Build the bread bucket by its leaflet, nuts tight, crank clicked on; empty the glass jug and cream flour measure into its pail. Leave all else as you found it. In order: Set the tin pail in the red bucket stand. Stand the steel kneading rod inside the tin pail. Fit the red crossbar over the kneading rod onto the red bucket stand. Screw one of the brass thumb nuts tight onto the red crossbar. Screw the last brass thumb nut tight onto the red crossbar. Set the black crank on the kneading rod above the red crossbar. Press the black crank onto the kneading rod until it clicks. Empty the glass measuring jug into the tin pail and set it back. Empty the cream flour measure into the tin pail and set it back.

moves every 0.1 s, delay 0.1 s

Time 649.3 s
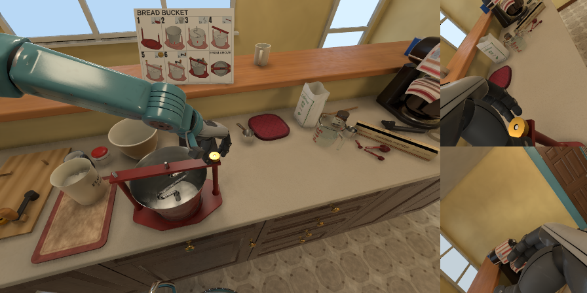C546 R619517332508514599600500492040t515519624i521574625m504574625e630550242 L495596326499600499432498426033t515477624i524429625m506429626e411520297 E505546

L502500500501447500500
L502500501501444500500e547498512
L501500501500444500500t500497500i500503500m500505499
L500500501500444500500t500491500i500509500m500506499
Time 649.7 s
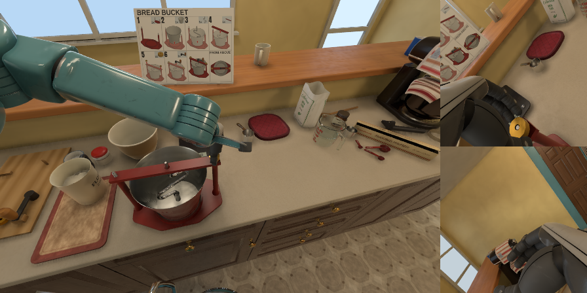C546 R619517332508514599600500491040t515519624i521574625m504574625e630550242 L495595327501600499501499400033t515477624i524429625m506429626e422523302 E505546

L500500499500453501500t500490500i500510500
L500501499500473501500t500495500i500504500m500502500
L500502500500499501500t501498500i499500500e504498500
L499502499499527501500t502489497i498505498m500507498e479493498
